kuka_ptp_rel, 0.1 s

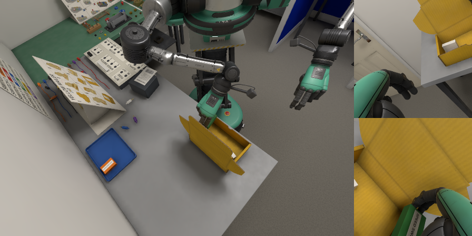R joints 100 27 -106 108 60 -100 118, 468 -96 916, -8 -11 -99, 78 -63 1, 65, tips 15 8 124, 24 88 125, 7 87 125, -10 42 56, -22 41 51. L joints 36 90 -38 132 68 -41 23, 439 242 966, 13 -6 -99, -88 46 -15, 60, tips 15 -9 124, 24 -84 125, 6 -84 125, -10 -40 66, -22 -39 60. Torso joints 266. Base. Camera 810 -163 1559, -49 -9 -87, 3 99 -12

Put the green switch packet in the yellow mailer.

R: PTP_REL {A1 -0.57, A2 -2.53, A3 0.15, A4 -5.09, A5 -0.74, A6 2.59, A7 -4.86}
R: GRIP(49.9)
L: PTP_REL {A1 0.02, A2 -0.11, A3 0.02, A4 0.01, A5 -0.09, A6 -0.13, A7 0.05}
L: GRIP(59.7)
